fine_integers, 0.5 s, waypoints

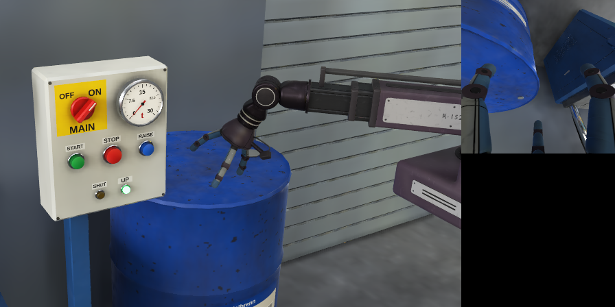R 501 490 1014, 33 34 -88, -2 94 35, 142, tips 0 -82 147, 71 41 147, -71 41 147. Camera -780 1325 1698, 76 -52 -39, -54 -84 5
50111,49049,101400,558,27594,5016,14210,0,-8183,14667,7070,4080,14674,-7072,4081,14673

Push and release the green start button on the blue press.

30916,58632,105487,11,25715,8610,14210,0,-8180,14669,7068,4079,14675,-7068,4078,14675
